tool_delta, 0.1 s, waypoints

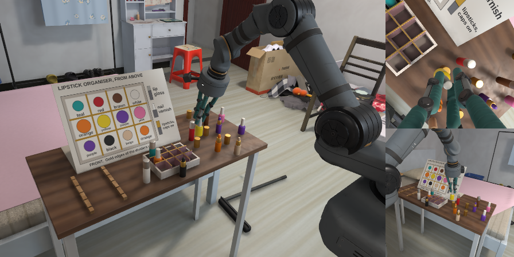R 53 480 947, -22 95 22, -66 -31 69, 19. Base. Camera 1375, 3 48 87, 100 -6 0

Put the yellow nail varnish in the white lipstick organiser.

R585499500500504488493 B500500500
